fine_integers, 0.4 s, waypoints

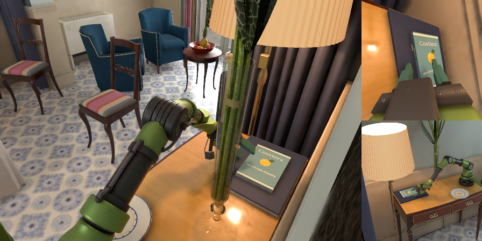R 631 -21 57, 47 -62 -64, 0 -72 70, 52. Camera -35 -239 626, 67 50 -55, 61 -79 1
63092,-2078,5705,23142,2356,5708,5170

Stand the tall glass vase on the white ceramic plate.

60724,-481,9657,22705,4388,3944,5670
